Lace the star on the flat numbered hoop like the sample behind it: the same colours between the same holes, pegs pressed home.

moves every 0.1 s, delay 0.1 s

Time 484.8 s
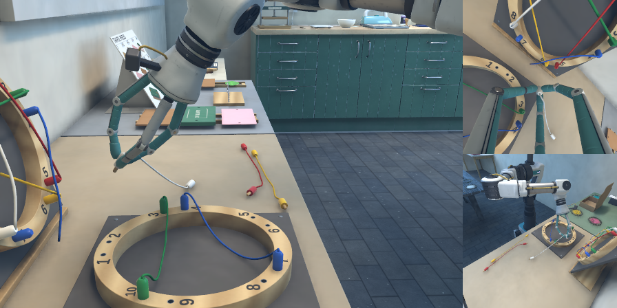C519 R456562413450585517488474596009t500488698i508505698m491505698e533493480

R484515444497495466500
R488519452495495468500
R493521464495496474500
R497522476496497482500
R500518488
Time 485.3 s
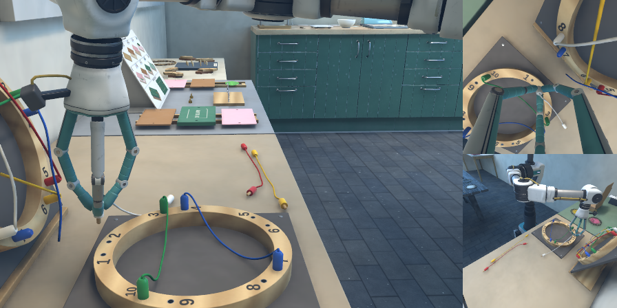C519 R454571394491599510473488595009t500488698i508504698m491505698e519497457

R502514496
R503508500500500500500
hold
hold
R501499499
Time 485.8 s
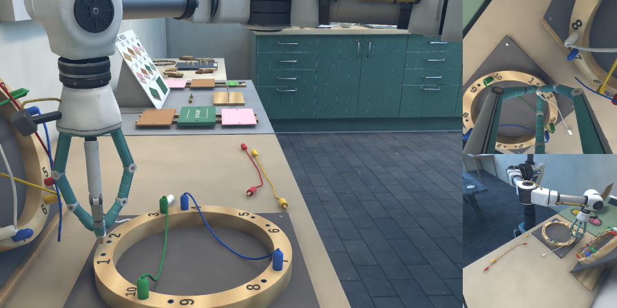C519 R454577392496600509471490595009t500488698i508504698m491505698e517501453

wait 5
R501502499
R501505499500500499500
R501508499
R501508499
R501506499
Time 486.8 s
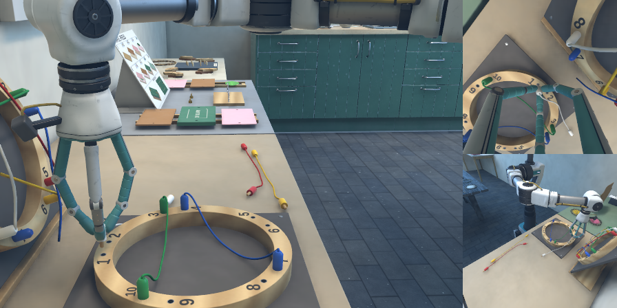C519 R454578392496600509471491595009t500488698i508504698m491505698e516502452

R501504499
R501504499
R501505500
R501506500
R501506500
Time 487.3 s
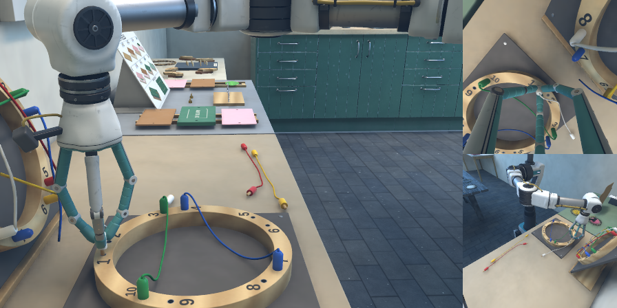C519 R454582392496600509471491595009t500488698i508505698m491505698e516504452

hold
R501504500
hold
hold
R502502500
hold
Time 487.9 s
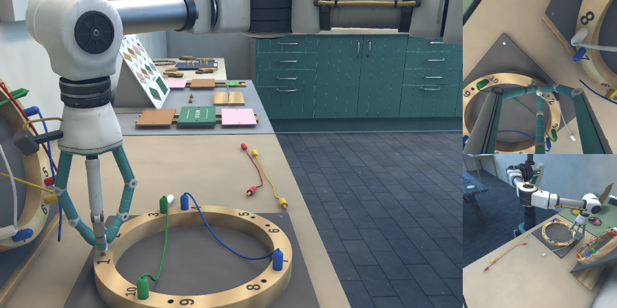C519 R454582392496600509471491595008t500488698i508505698m491506698e516505452

R502503500
R502504500
hold
hold
hold
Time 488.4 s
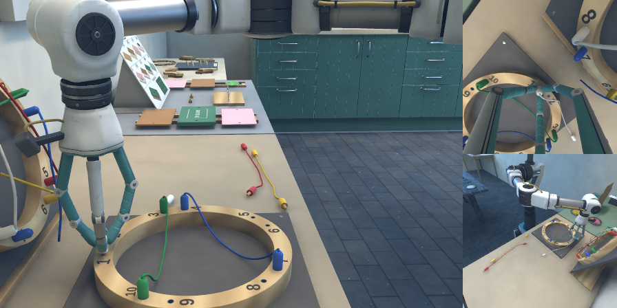C519 R454583392496600509471491595008t500488698i508505698m491506698e516505452

R501500499t500506498i491495497m508495497
R501498499500500499500t500501500i500500501m500500501
R501493499498500499500t500499500i501500500m499500500
R501488500495500498500
R501484501494500498500i499499499m501499499
R501483501493500498500
